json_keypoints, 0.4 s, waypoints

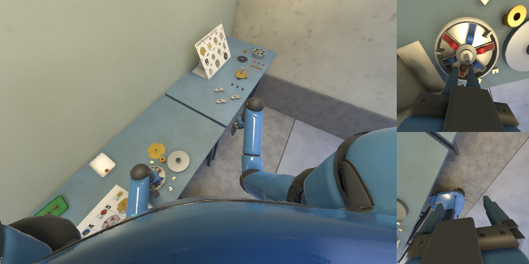R 475 -324 179, 0 0 -100, 0 -100 0, 94. L 293 198 69, 0 0 -100, 28 -96 0, 24. Base. Camera 97 -11 895, 50 -8 -86, -17 -99 0
{"right": {"points": [474.3, -323.6, 299.2, 474.6, -266.7, 179.2, 474.6, -380.7, 179.3]}, "left": {"points": [292.8, 197.2, 189.0, 298.7, 176.5, 68.9, 286.4, 218.5, 69.0]}, "base": [0.0, 0.0, 0.000]}

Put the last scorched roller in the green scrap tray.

{"right": {"points": [474.4, -323.5, 299.1, 474.7, -266.6, 179.1, 474.7, -380.6, 179.2]}, "left": {"points": [293.1, 197.2, 180.5, 295.8, 187.9, 60.4, 290.2, 207.1, 60.5]}, "base": [0.0, 0.1, 0.000]}
